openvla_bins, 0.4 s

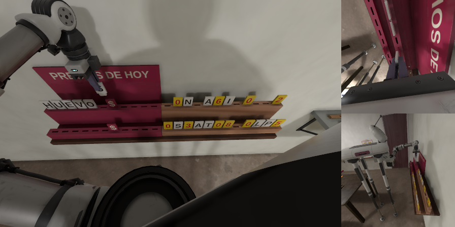R -280 -105 494, 2 61 79, -2 -79 61, 5. Base. Head -23 52. Camera 1428, 0 -61 -79

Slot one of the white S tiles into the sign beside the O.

107 151 157 128 128 128 0 128 128 128 128 128
